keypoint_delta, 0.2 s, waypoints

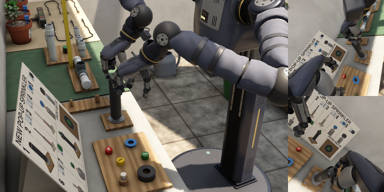R -104 582 1093, 1 100 0, -95 1 -31, 9, tips 15 29 125, 15 62 126, 7 44 70, -10 41 61, -22 40 56. L -36 544 927, 0 100 0, 94 0 -33, 60, tips 15 -9 124, 24 -84 125, 6 -85 125, -10 -40 66, -21 -39 60. Base. Camera 1546, 0 52 86, 100 1 0

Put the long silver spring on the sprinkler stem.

R500489500504501502496501499t500498500i500502500m500500500r500501501l500500500 L498526503506500501495500495t500501500i500500500m500499500r500500500l501500500 B500500500
